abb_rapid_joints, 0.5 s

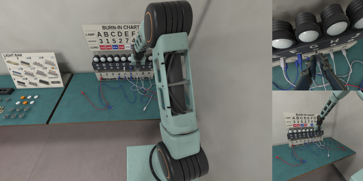R joints -10 37 -2 94 -11 20 19, 693 74 171, 50 -1 -87, -1 -100 1, 11. Torso joints 356. Camera -3 130 708, 64 -4 -77, -6 -100 0
MoveAbsJ [-10.2,36.8,-2.4,94.4,-10.7,19.6,18.6], vmax, fine, tool0;
g_MoveTo 10.8;
Set_torso [356.3];

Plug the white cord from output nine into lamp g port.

MoveAbsJ [-9.7,38.4,-1.9,91.4,-10.4,21.2,18.0], vmax, fine, tool0;
g_MoveTo 5.5;
